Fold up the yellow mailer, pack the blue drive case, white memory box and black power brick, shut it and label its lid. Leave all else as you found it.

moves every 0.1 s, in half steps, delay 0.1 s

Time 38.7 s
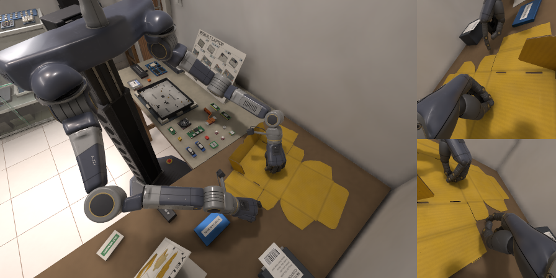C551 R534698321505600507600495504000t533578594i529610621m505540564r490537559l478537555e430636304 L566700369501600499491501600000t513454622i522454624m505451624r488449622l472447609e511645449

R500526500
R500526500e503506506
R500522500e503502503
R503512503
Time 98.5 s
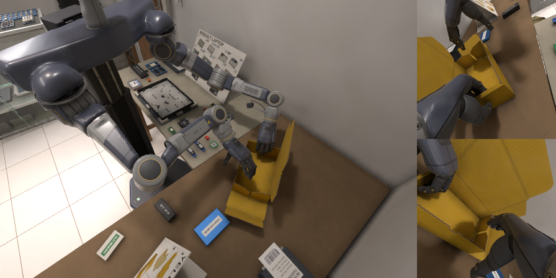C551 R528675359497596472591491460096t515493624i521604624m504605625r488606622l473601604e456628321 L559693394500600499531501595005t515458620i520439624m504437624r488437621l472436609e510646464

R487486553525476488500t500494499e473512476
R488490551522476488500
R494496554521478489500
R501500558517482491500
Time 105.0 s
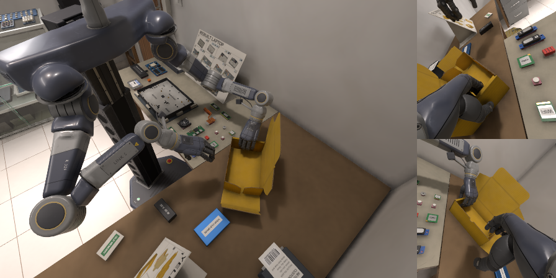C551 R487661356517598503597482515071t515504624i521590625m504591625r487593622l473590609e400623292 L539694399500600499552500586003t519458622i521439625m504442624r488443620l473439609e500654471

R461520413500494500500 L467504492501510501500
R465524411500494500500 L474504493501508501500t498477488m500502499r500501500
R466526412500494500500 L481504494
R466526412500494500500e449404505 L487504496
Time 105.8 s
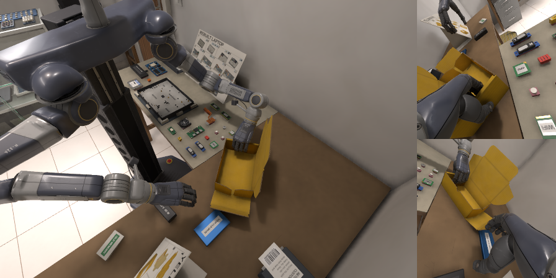C551 R473671320517598504596482522074t515502624i521591625m504591625r487593622l473590609e370597295 L534694398500600500556500583003t519458622i521438625m504442624r488444620l473439609e500655471

R491506481
hold
hold
hold
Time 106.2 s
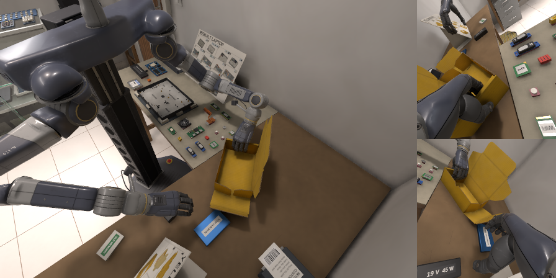C551 R471673315517598505596482523074t515502624i521591625m504591625r487593622l473590609e365602297 L534694397500600500556500583003t519458622i521438625m504442624r488445620l473439609e500654471

hold
R497498503 Lt495477488m500501500r500501500
R496496504
hold
hold
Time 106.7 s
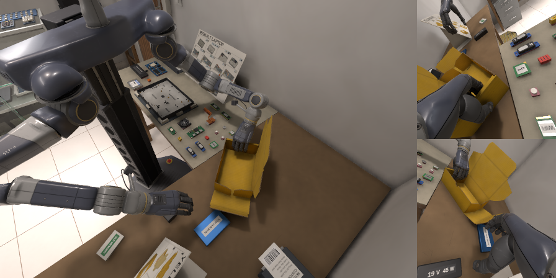C551 R471672316517598505596482523074t515502624i521591625m504591625r487593622l473590609e365601297 L534694397500600500556500583003t518458622i520438625m504442624r488446620l473439609e500654471

L496504502500504500500
hold
L499504501500506500500
R499500501 L499504501500510500500t494477488i500519493r500501500
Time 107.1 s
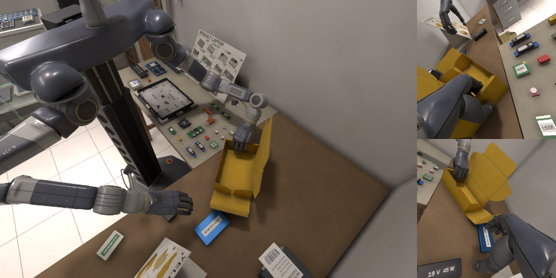C551 R471672316517598505596482523074t515502624i521591625m504591625r487593622l473590609e365601297 L534694397500600500556500583003t518458622i520438625m504442624r488446620l473439609e500654471

L497504503500512500500
L499504504501516501500
L499504504503520500500
L499504504501522499500
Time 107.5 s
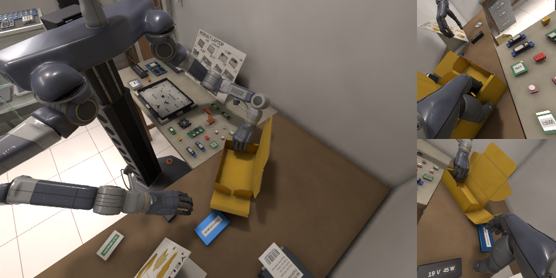C551 R471672316517598505596482523074t515502624i521591625m504591625r487593622l473590609e365601297 L534694397500600499563501578003t518458621i521437625m504442624r488447620l473439609e502653470

L499504504500524500500t492478488i499519493r500501500
L500504503501526501500
L499504501501524499500t492479490i500519493m500504498
L500504500501522499500i502520493m500503499r499499500
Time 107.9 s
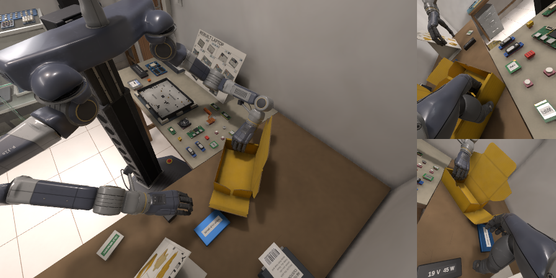C551 R471672316517598505596482523074t515502624i521591625m504591625r487593622l473590609e365601298 L535694397500600500576500565003t519457621i518436625m504443624r488448620l473439609e506649467

L500504500500522500500
L500504500500520500500t490479489m501500500
L499506501503516500500t489480489i500519493m500502499
L496506502503512500500
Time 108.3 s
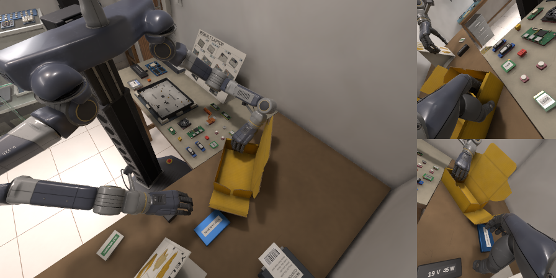C551 R471672315517598505596482523074t515502624i521591625m504591625r487593622l473590609e365601297 L535694397500600499583500556002t522458622i520436626m504445623r487447620l473439609e508648464

L496506502500508500500t487480489
Lt486479489i501520493m500499501
L499504501500504500500
hold
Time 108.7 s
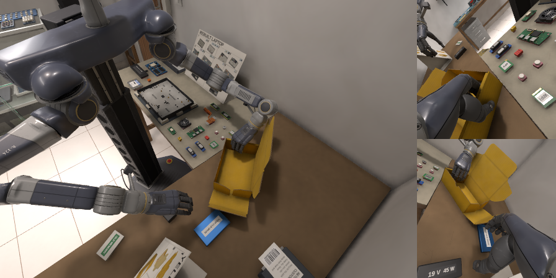C551 R471672316517598505596482523074t515502624i521591625m504591625r487593622l473590609e365602298 L535694397500600500586500551002t522457622i518436626m504445623r487447620l473439609e509647463

Lt486480490m500501499
R506500500t500506500i500495500m500496500r500497500l499497500 L497504500500500500500
R536508490499504499500i500494500m500495500r500490500l499496500 L497504500500488500500
R570516477499510499500t500506500i500494500m500495500r500495500l499497500e576494464 L500506500500478500500t486479488i502521492m500499500
R584520474501514499500t500505500i500495500m500495500r500496500l499501499e596490463 L500506500500472500500
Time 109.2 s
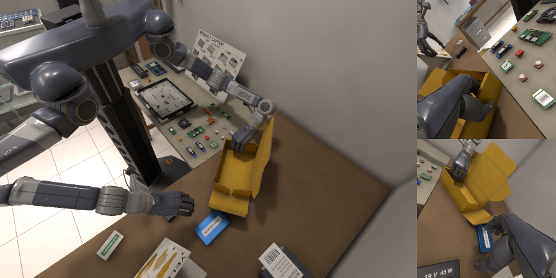C551 R474673314518598504596482522066t515506624i521587625m504588625r487589622l473585610e369602296 L535694397500600500583500555002t521458622i518437625m504446623r487447620l473439609e508648464

R587520474501516499500i500498500m500499500r500497500l499502498e596498472 L500504500501470499500
R584522477499514499500t500513500i500493500m500497500e588512481 L497504500501470499500
R578526480499512499500t500503500i500498500m500499500e579524488 L499504501500470500500
R559530492500508497500t500498500i501500500m500498500e562526494 L500504500500470500500t489480489i500519493m500503499
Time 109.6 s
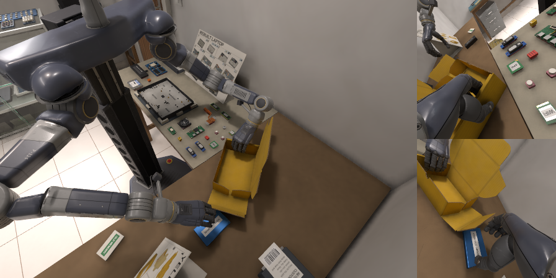C551 R496679308518598502598482511051t515516624i521580625m504584625r487583622l473584609e393603289 L535694397500600500567500575003t518458622i520437625m504443623r487447620l473439609e502653469

R539532508 L500504500500474500500
R527518524499492499500i500502500 L500504500500484500500
R522500539500480500500t500499500
R519492544500476500500
